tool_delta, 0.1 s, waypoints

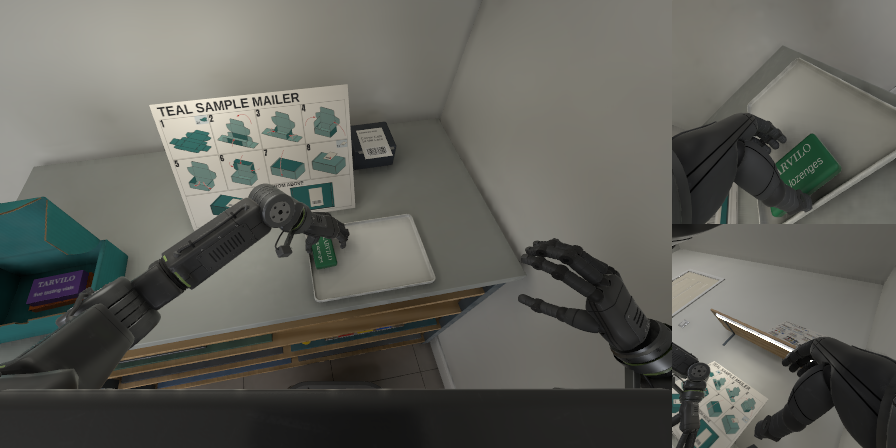R 252 362 145, -67 43 61, -28 -90 33, 71, tips 12 -3 104, 18 80 105, 3 81 105, -11 81 102, -23 81 89. L -24 620 333, 0 100 -1, -98 0 -22, 66, tips 12 0 105, 18 -79 105, 3 -79 105, -11 -79 102, -22 -77 91. Base. Head 0 57. Camera 647, 0 84 54, 100 0 0

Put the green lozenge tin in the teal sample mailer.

R500500500500500500500t500500500i500499501m500500500r500500500l500501499 L499489502501500498499t500500500i500501500m500500500r500500500l499497498 B500500500 E503499
